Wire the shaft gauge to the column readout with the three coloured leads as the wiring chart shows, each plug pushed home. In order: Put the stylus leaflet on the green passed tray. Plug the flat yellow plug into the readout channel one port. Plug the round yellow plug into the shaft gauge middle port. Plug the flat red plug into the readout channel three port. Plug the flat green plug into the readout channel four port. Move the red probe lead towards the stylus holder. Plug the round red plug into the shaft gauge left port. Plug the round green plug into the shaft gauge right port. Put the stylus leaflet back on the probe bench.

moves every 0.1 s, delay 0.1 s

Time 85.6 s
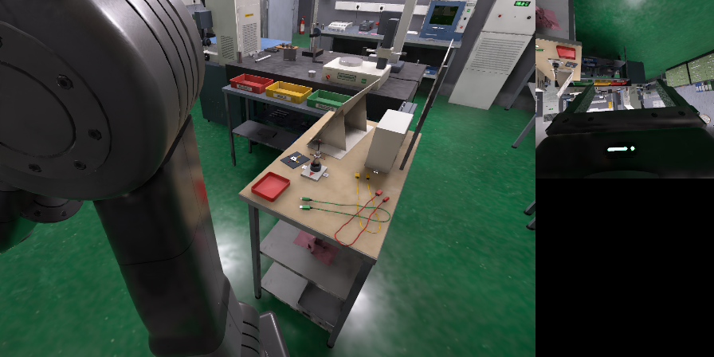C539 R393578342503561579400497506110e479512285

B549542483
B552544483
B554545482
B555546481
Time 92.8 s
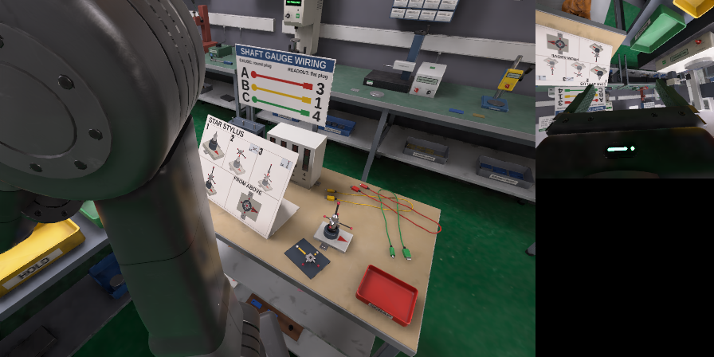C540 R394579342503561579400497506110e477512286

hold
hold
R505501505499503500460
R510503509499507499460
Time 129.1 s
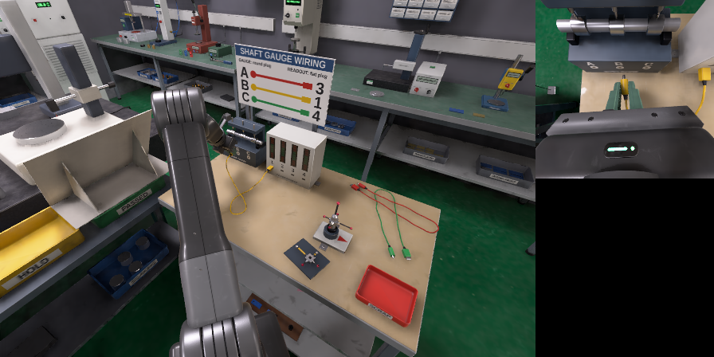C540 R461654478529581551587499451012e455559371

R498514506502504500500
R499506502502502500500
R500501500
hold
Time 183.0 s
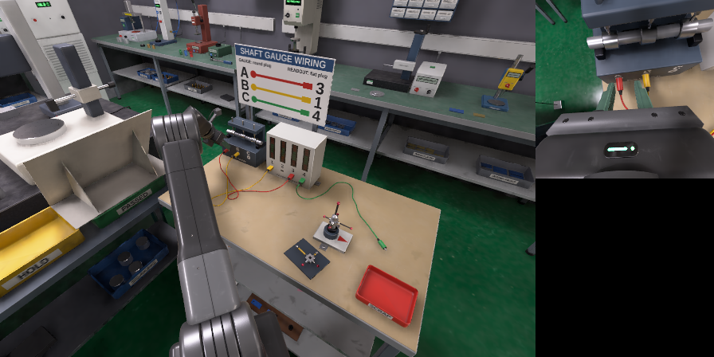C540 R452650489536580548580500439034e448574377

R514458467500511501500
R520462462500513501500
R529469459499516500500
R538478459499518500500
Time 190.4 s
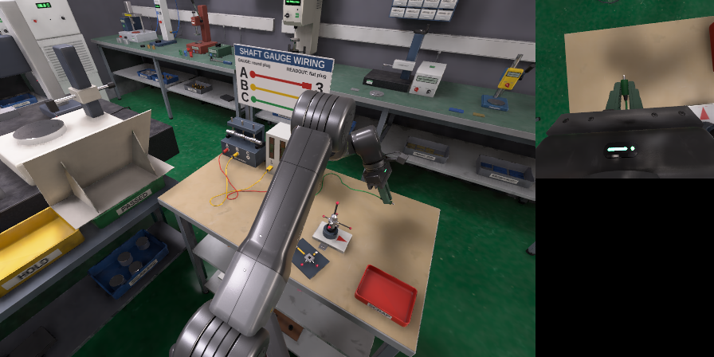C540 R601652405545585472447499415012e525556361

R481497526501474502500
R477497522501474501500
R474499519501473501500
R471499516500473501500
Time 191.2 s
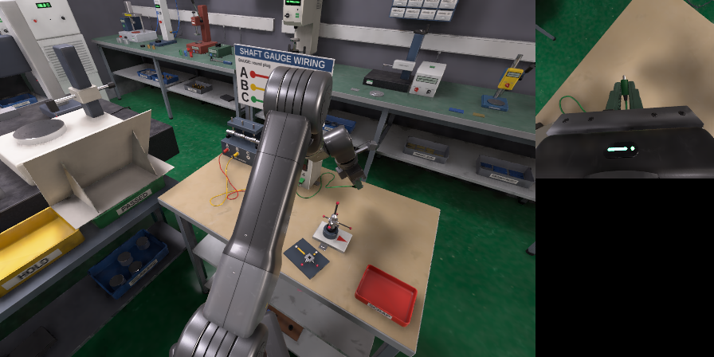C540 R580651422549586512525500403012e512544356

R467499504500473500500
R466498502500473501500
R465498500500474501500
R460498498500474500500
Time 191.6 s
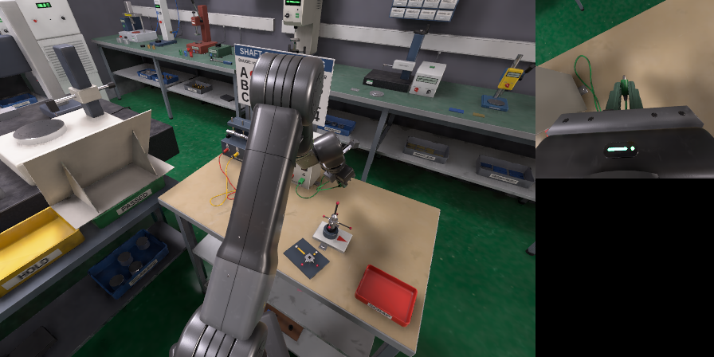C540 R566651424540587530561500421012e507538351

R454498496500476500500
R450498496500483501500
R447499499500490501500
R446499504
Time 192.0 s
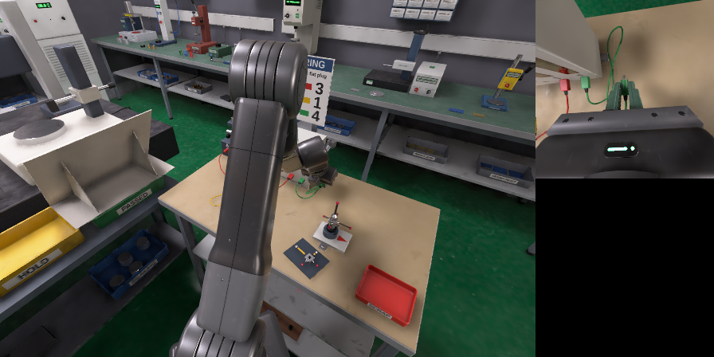C540 R546650424529587541582500443012e500532346

R447500509
R449501515
R451502519
R453502524501499500500
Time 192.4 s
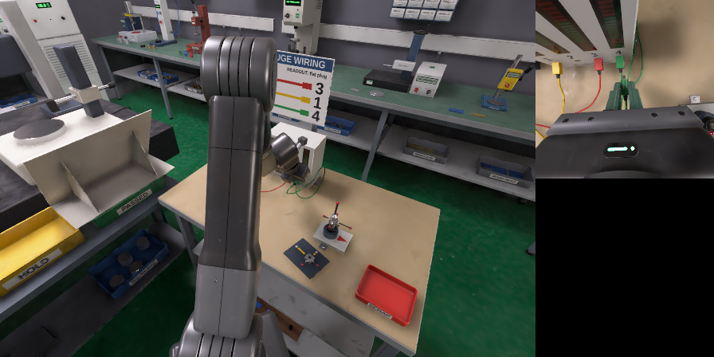C540 R524650429528587541583500444012e489531347

R455501528
R456502530502500499500
R456502530
R457502530502500499500
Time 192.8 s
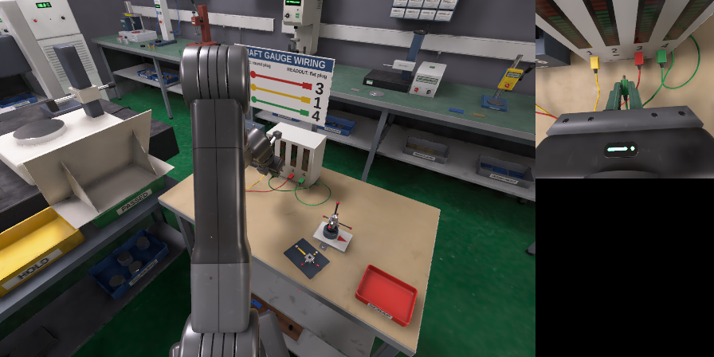C540 R504652441529586543583499444012e479535353

R457501530503500499500
R457501531503500499500
R458502531502499499500
R461506532502499499500
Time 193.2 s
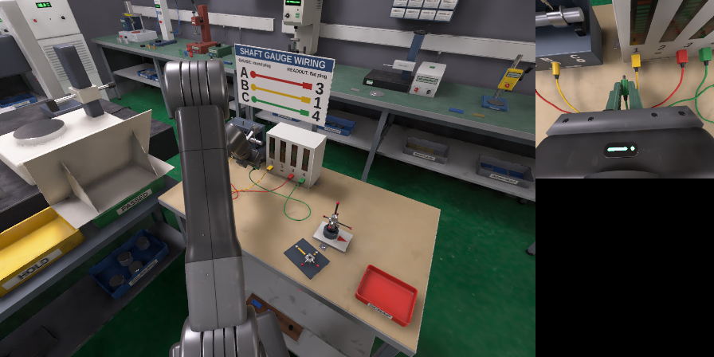C540 R486653455531584545583500444012e469542360

R467509533502500499500
R478512530502500499500
R488514526
R495512519
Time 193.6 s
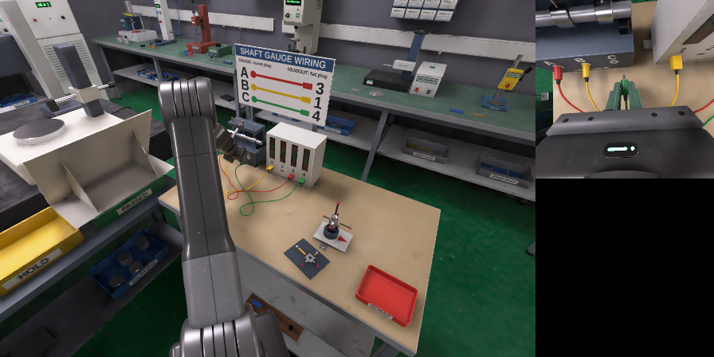C540 R474658469532582547583499445012e461552368

R497508512501500500500
R499503505
hold
hold
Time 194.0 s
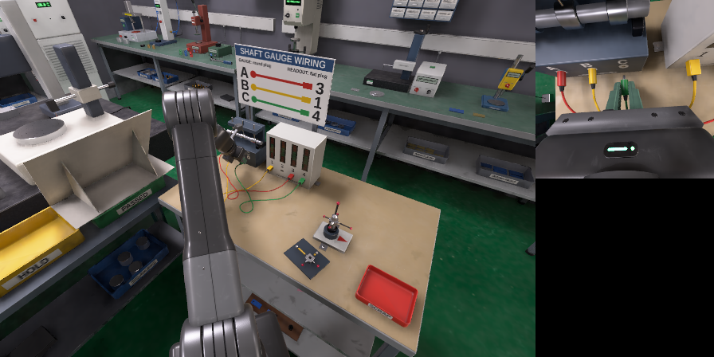C540 R472661473532582548583500445012e460559372

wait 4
R501499499
hold
hold
hold
R500499500
R501499502
R503499503
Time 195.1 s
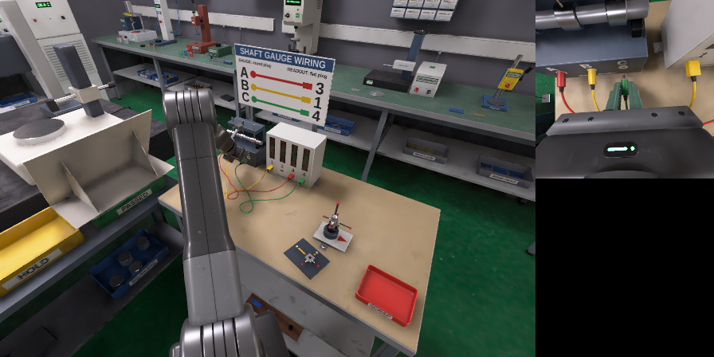C540 R473661474532582548583500445012e460559372

R503499503
R503499503
R503499504
R503498504
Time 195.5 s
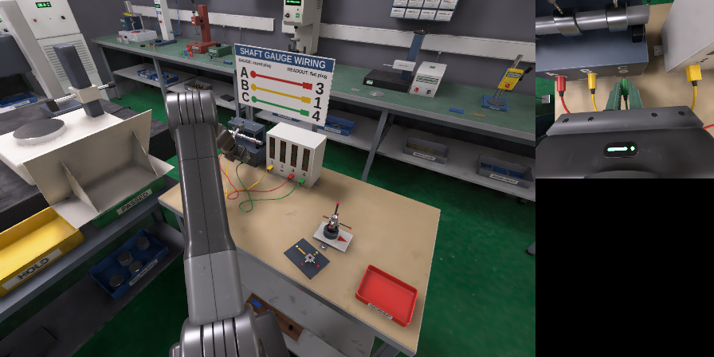C540 R474661476532582548583500445012e460560373

R503499503
R502499503
R503499503
R503499504
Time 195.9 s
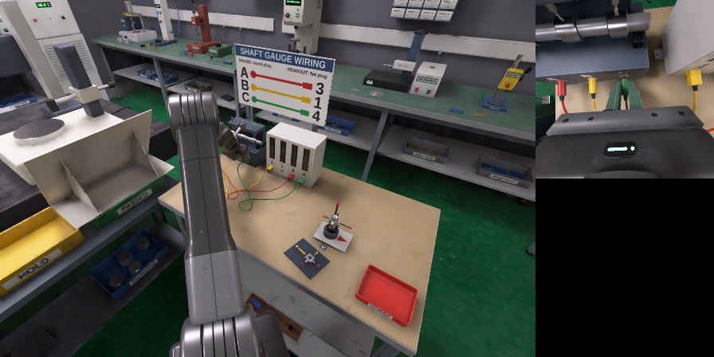C540 R475661477532582548583500445012e461561374

R504499505
R504500506
R505500507
R504500506
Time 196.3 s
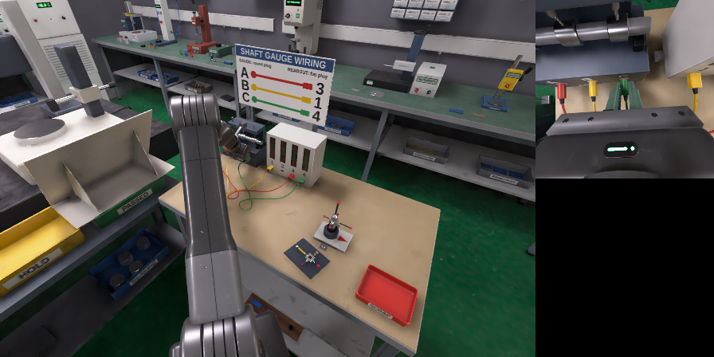C540 R476661479532582547583500444012e461562375

R503500504
hold
hold
R501499500
R499499498
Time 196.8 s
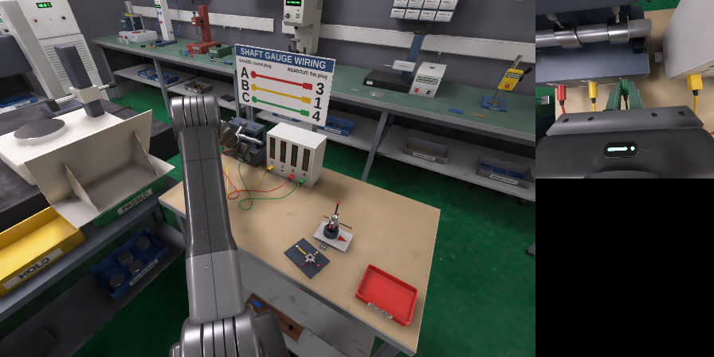C540 R476661479532582547583499444012e462563376

R499499497
hold
hold
R500499498500500500522
R500499499
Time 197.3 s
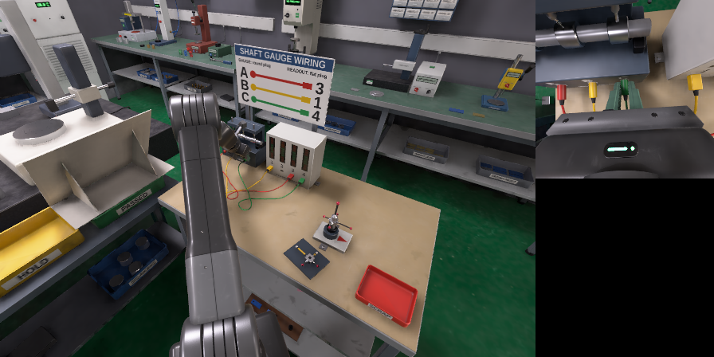C540 R476661479532582548583500445012e461562374

hold
hold
R500499499
hold
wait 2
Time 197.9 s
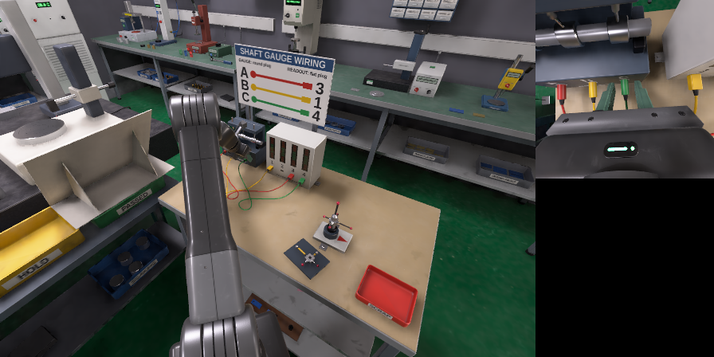C540 R476661479532582548583500445034e461562375

hold
R498493497
R497485494501501500500
R495476491501502501500
R493470489501502501525
R490463486502501501500
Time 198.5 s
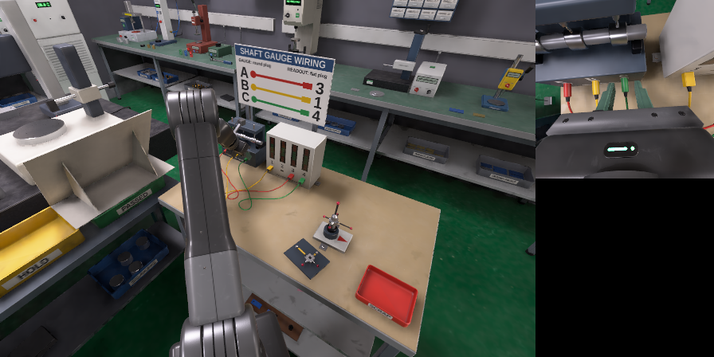C540 R475655477532582548583501444034e461558372

R487458483503502502500
R480456481503502503500
R472458480503501503500
R463464483504501504500
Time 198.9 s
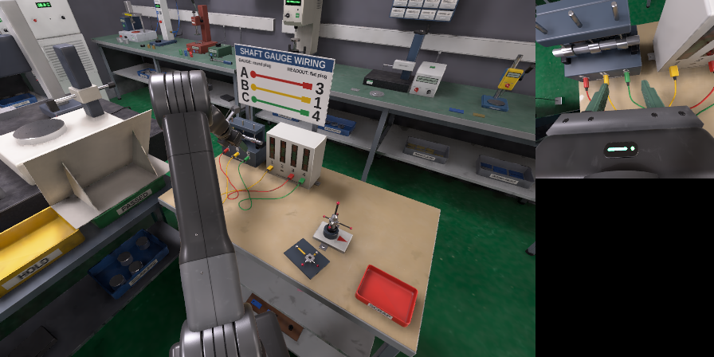C540 R468638470531581551581506442059e460546361

R456471486504501504500
R450477488504500504500
R448481489504499505500
R448481488504499505500
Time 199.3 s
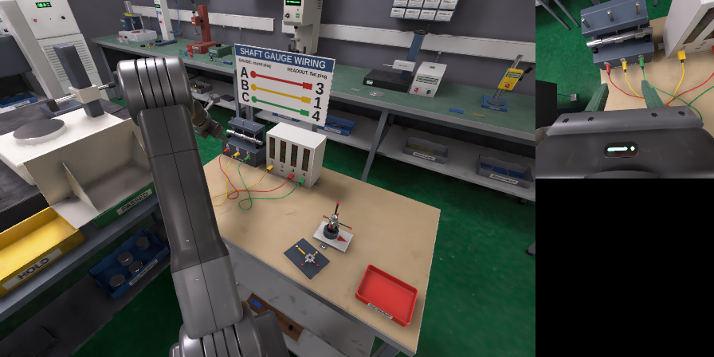C540 R450625464527579555580514442059e454539352

R449481487503499505500
R450480486503499505500
R451480485504500505500
R450481485504500505500
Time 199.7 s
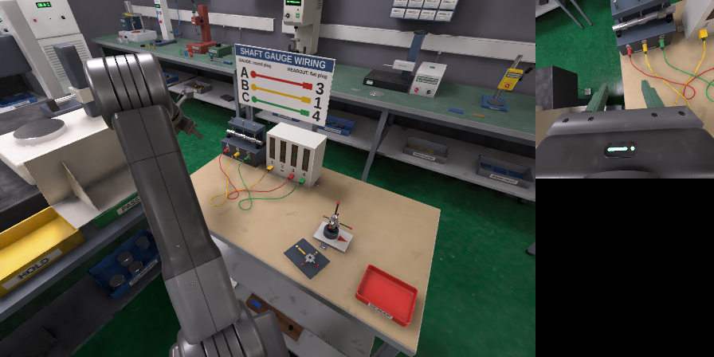C540 R428617459520578560580523444059e447536345

R449483485503499505500
R448485485503499505500
R449486485503499505500
R449486484503499505500
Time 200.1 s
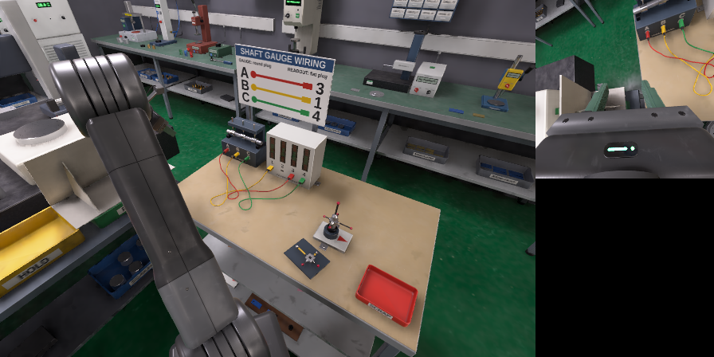C540 R405610453514576564578531445059e439536340

R450485483503499506500
R450484482503499506500
R451484482503499506500
R452486484502499506500
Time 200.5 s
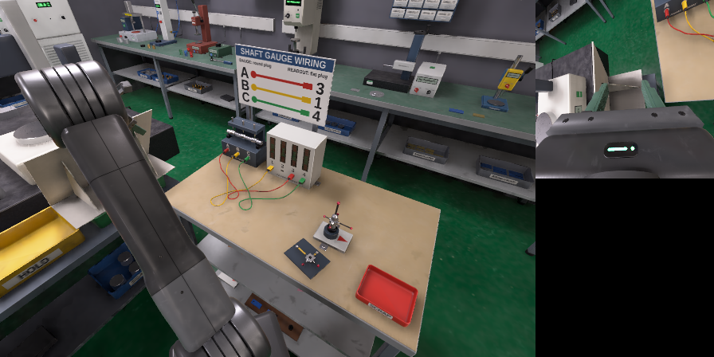C540 R383604446508574567576540448059e432538335

R456490486502499505500
R463493489502499505500
R470495490502499504500
R479496493501499503500
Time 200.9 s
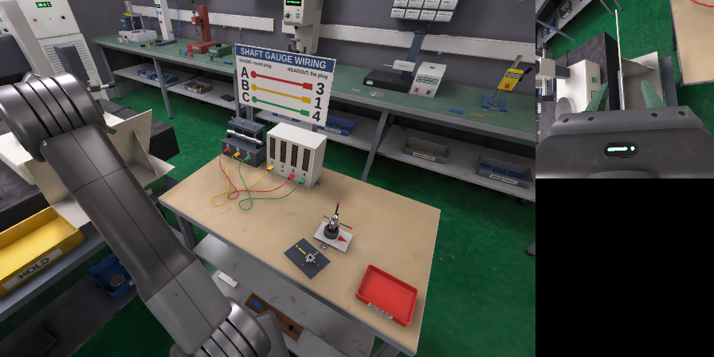C540 R364599440501572569573547450059e424541333

R486497495501499502500
R494499497
hold
R501499499
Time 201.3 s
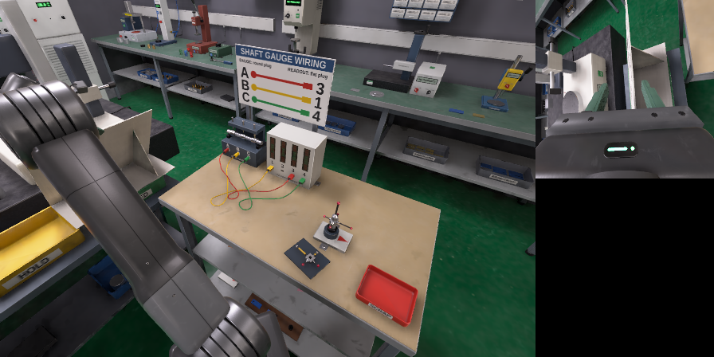C540 R357599438499571570572550451059e421543332

R501498499500500501500
R501500500
R502506501
R502513503
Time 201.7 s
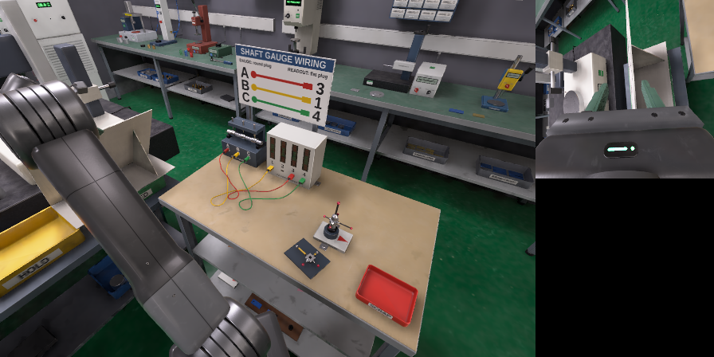C540 R356599438498571570572550452059e421543332

R502519505
R502521508
R502519509
R502516509500500500481
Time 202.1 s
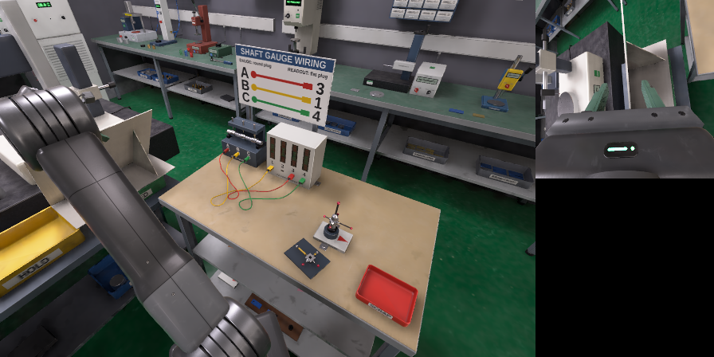C540 R356608441498571570572550451059e420546334

R502511507
R502507505
R501502502
hold
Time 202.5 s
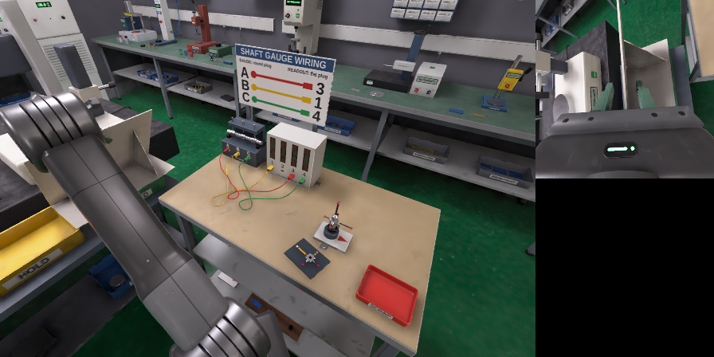C540 R357612444498571570572550451040e418549337

hold
R501499499500500500460
hold
hold
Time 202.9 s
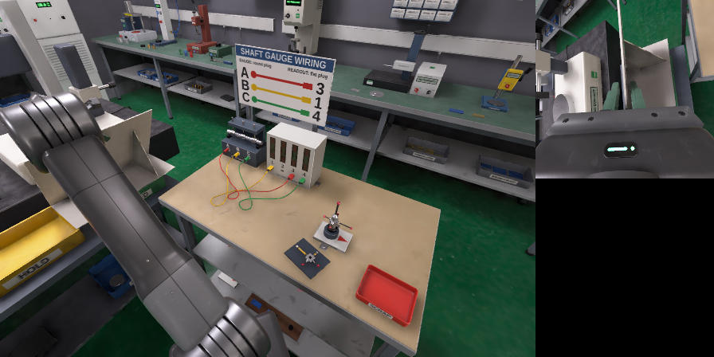C540 R356612444498571570572550451009e418549337

hold
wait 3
R502498500
R503498500
hold
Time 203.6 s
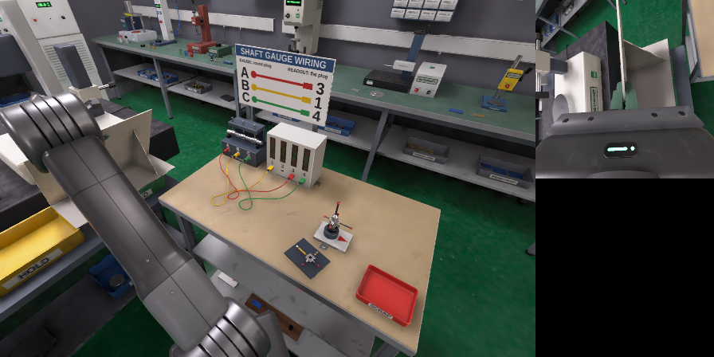C540 R357612444498571570572550451003e418549337

hold
hold
R502493498
R503487498
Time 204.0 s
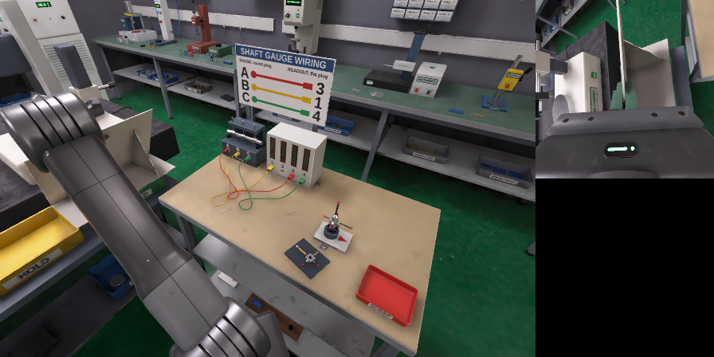C540 R357612444499571570572549451003e418549337

R508482495
R514482491
R523487486501499501500
R530493482500497501500
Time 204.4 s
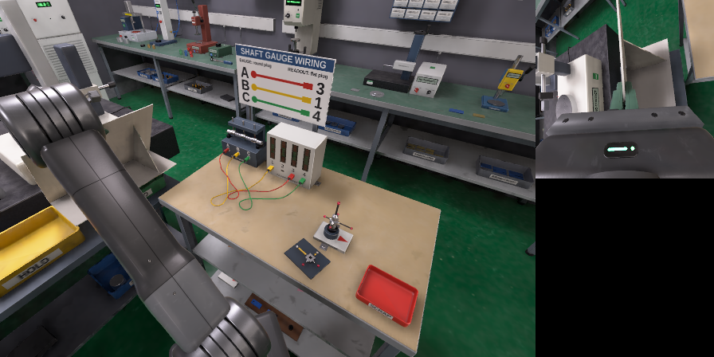C540 R361606441498571570572550452003e421545335

R537497480500492501500
R540498480500487500500
R539499482500484500500
R534499485500483500500
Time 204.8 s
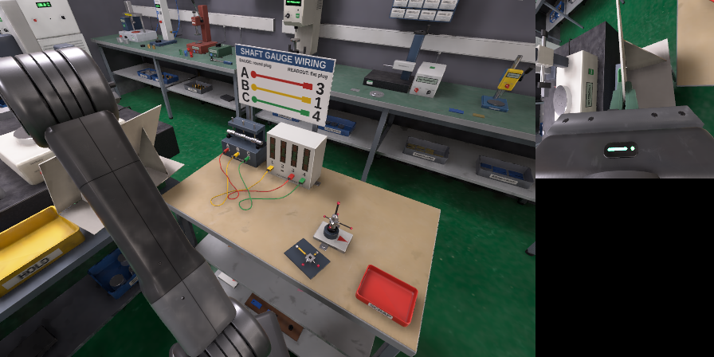C540 R376605433487571569578550463003e435531328

R531499487500482500500
R530499487500482500500
R530499487500482500500
R529499487500482500500
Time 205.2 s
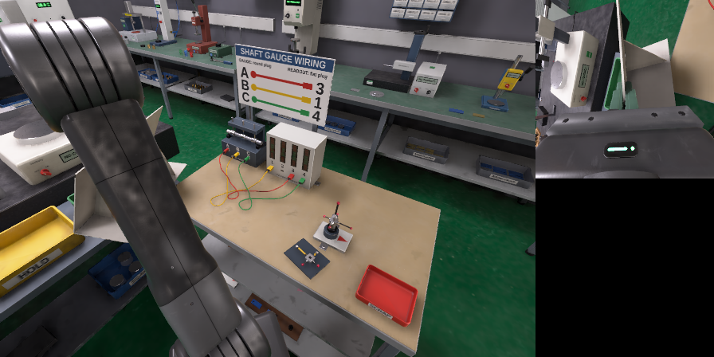C540 R389606428468571562585550487003e449523321

R529498487500482500500
R528498487501482500500
R527499486501482500500
R527500485500481500500
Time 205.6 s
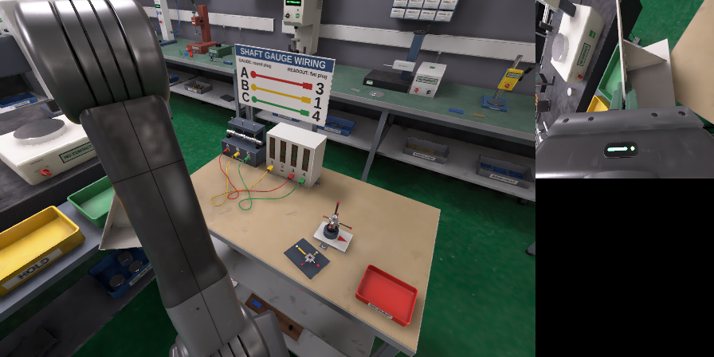C540 R401606422452571552586550511003e459519317

R527499485500481500500
R526499485500481500500
R525499485500481500500
R524498484500481500500
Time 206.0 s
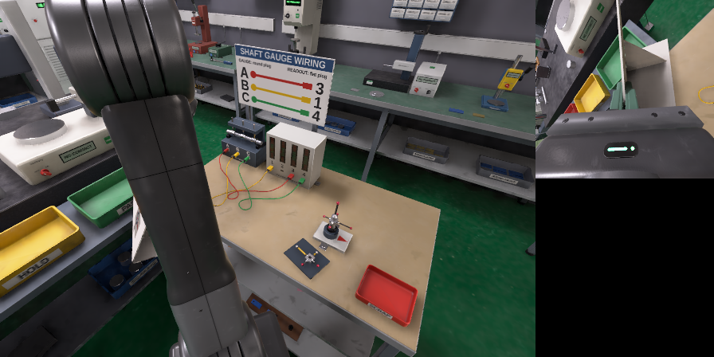C540 R412606416439571536579550535003e467517316

R525499484500481500500
R526500483500481500500
R529501480500481500500
R533500476500483500500
